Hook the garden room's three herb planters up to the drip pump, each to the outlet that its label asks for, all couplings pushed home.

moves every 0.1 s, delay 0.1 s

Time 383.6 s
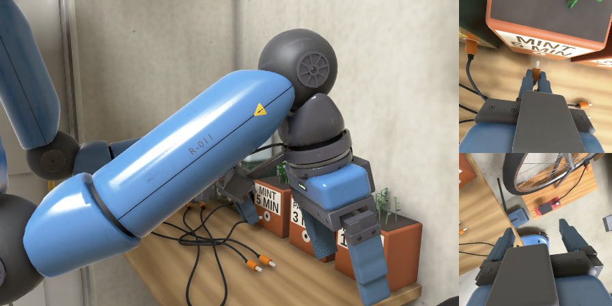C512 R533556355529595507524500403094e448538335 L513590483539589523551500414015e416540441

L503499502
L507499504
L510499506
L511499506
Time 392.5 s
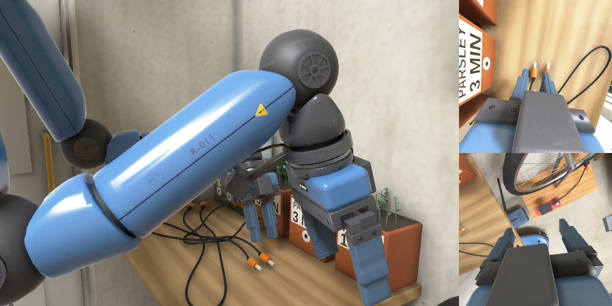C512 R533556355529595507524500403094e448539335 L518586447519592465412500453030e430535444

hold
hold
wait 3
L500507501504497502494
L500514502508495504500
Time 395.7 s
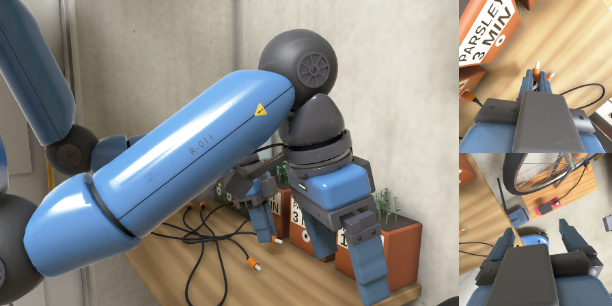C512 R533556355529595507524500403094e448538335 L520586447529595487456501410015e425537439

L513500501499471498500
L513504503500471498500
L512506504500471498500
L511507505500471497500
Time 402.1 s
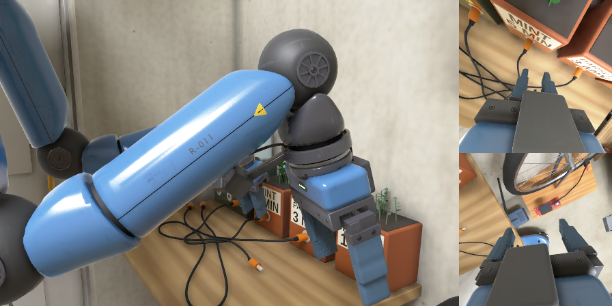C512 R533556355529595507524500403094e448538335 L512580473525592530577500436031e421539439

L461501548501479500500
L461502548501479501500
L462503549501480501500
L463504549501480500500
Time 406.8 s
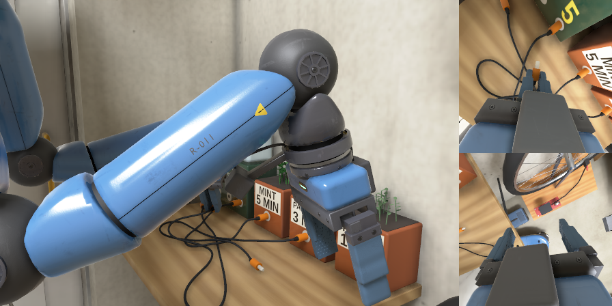C512 R533556355529595507524500403094e448538335 L490585491520591536595492469015e406542438

L532498452498513497500
L533499452498513497500
L533500452498513498500
L534501453498513498500
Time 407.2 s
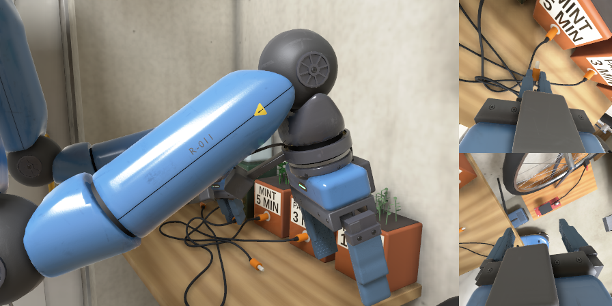C512 R533556355529595507524500403094e448538335 L504584469530591530587487452015e409542436

L534501453498513497500
L534501453498512497500
L535502454498512498500
L536502455498513498500
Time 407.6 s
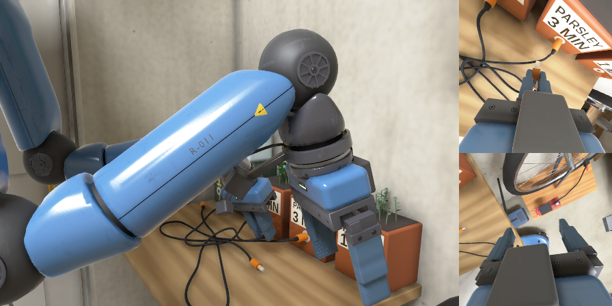C512 R533556355529595507524500403094e448538335 L521585446538590520574483435015e417540434

L538503457497513498500
L539504459497513498500
L541505465497512498500
L540506472498511498500
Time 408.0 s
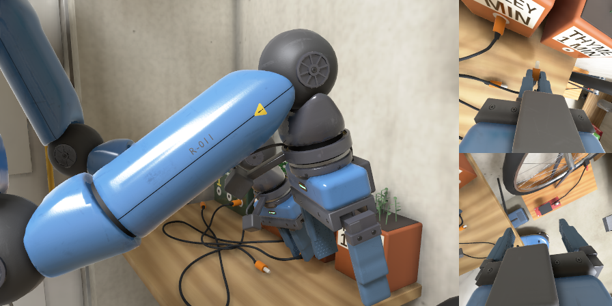C512 R533556355529595507524500403094e448538335 L538587427543590509559479422015e431535430

L531505483498509498500
L520504493498506499500
L510502499
hold
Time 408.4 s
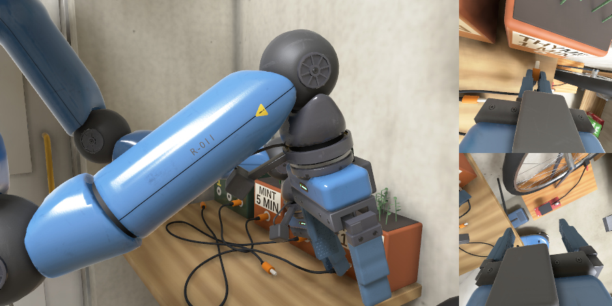C512 R533556355529595507524500403094e448539335 L550589420545589501550476417015e444529428

hold
hold
hold
hold
hold
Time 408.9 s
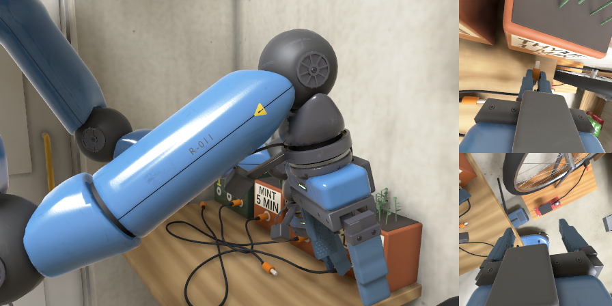C512 R533556355529595507524500403094e448538335 L550589420545589501550476417015e444528428

L503499502
L507499504
L510499506
L511499506
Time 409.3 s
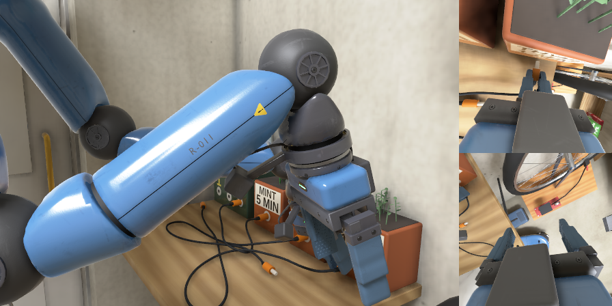C512 R533556355529595507524500403094e448538335 L552589421545589501550476417015e446527428

L511500506
L512499507
L513498508501500499500
L515498509501500498500
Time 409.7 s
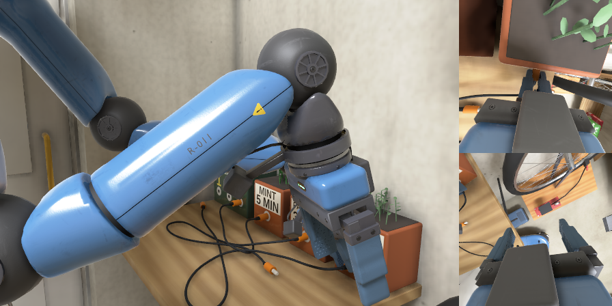C512 R532556354529595507524500403094e448538335 L555589423544590501550476417015e451523429

L517498510
L518498510
L516497509501499496500
hold
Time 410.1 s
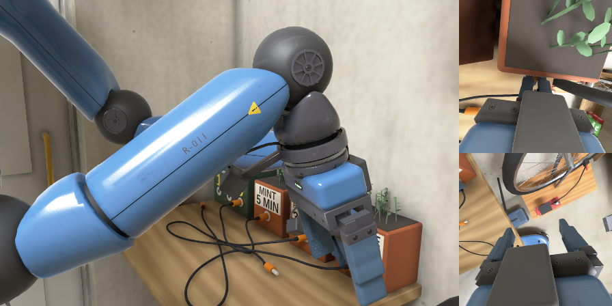C512 R532555354529595507524500403094e447538335 L557589424543590500549477416015e454521429

hold
L512497506
L507498504
L503498501501499497500
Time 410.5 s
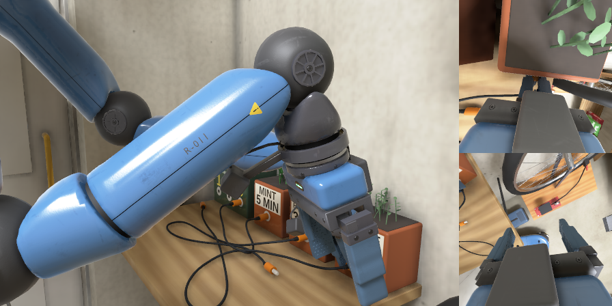C512 R532556354529595507524500403094e448539335 L557589424543590500549476416015e454521430

L499498499
hold
L499498500
hold
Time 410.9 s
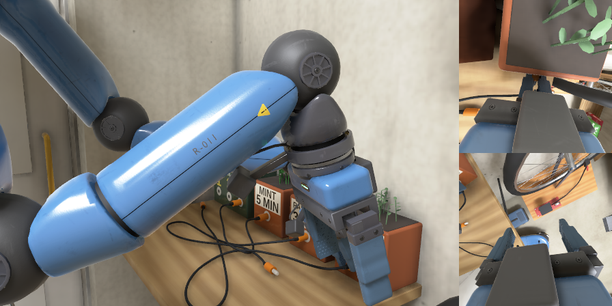C512 R533556355529596507524500403094e448538335 L557589424545589501549476416015e451523429

hold
L499499500500500500500 B500500500
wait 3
L499499500500500500516
hold
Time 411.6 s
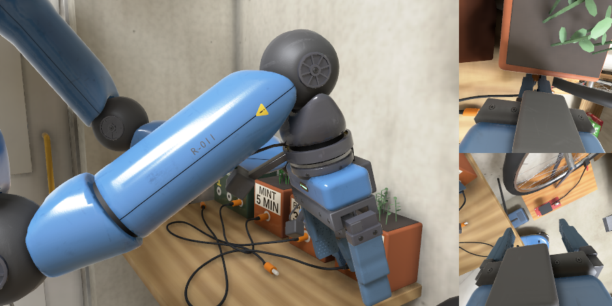C512 R533556355529596507524500403094e448538335 L557589424545589501549476416015e451523429

hold
hold
hold
L498497499
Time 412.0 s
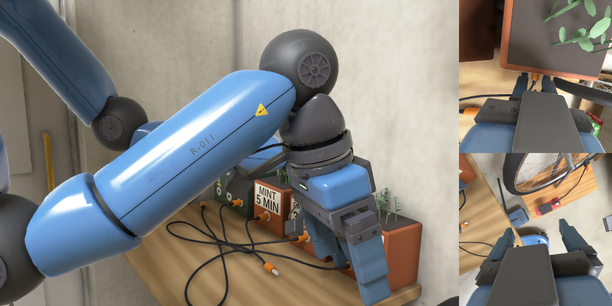C512 R533556355529595507524500403094e448538335 L556589424545589501549476416031e451523429

L494493497501500499500
L487488498501499499500
L479484501500497500500
L470484509501493501500
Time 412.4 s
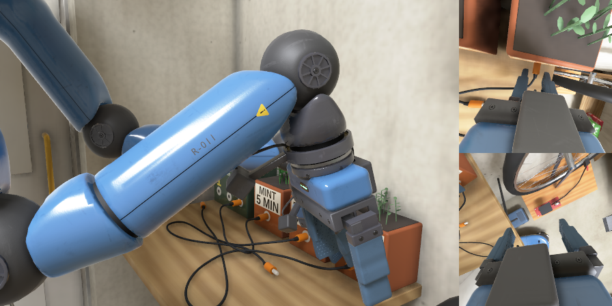C512 R533556355529596507524500403094e448539335 L552585424546589502550476417031e447526429

L463488520502490501500
L461492531502487502500
L461496541502486502500
L463499546502485502500
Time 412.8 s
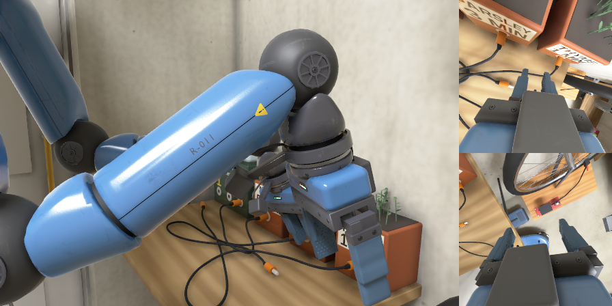C512 R533556355529595507524500403094e448538335 L536580434543590511563479426031e433534431

L465500548503485503500
L466499548503485503500
L466500549502485502500
L467501549502485502500
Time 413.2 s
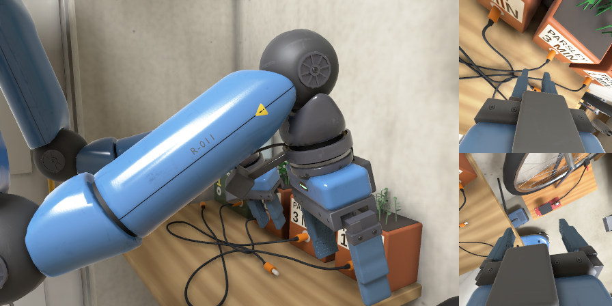C512 R533556355529595507524500403094e448538335 L521580455536590523579484441031e422539435

L468501550502485503500
L469501550502485503500
L470502550502485503500
L470502550501485503500
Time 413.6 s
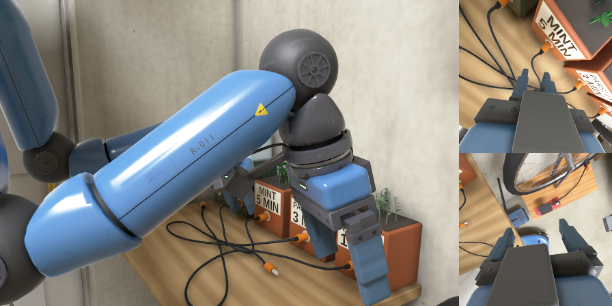C512 R533556355529595507524500403094e448538335 L508580474528591531590487458031e415540438

L470502550501485503500
L471502550502485503500
L472502550501485504500
L472503550501486504500
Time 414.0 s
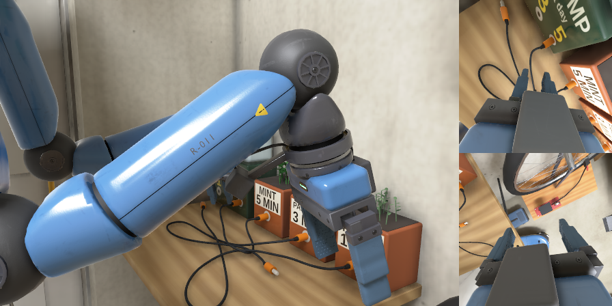C512 R533556355529595507524500403094e448539335 L494582499514591538598492482031e414540442

L473504551501486503500
L477506550501486503500
L481507547500487503500
L487506537500489502500
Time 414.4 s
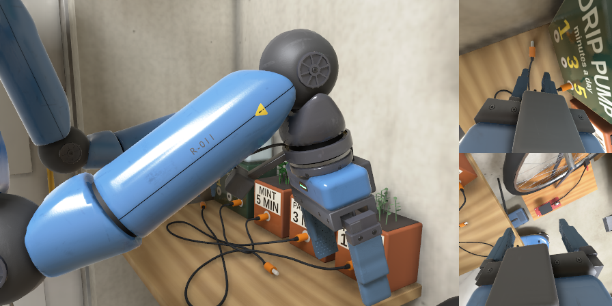C512 R533556355529595507524500403094e448539335 L484584519503592540600497501031e417539449

L494504524501493501500
L498502512501497501500
hold
hold
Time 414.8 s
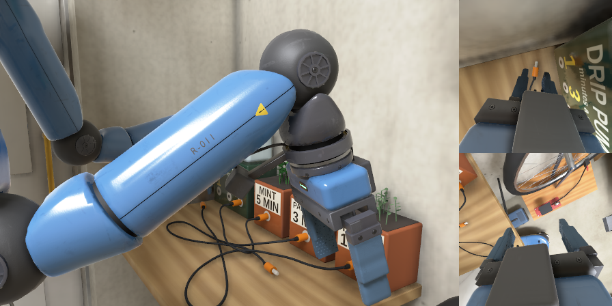C512 R533556355529595507524500403094e448539335 L480586531496592540599499512031e421536455

hold
hold
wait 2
L501507500500498500500
L501515500499497500500
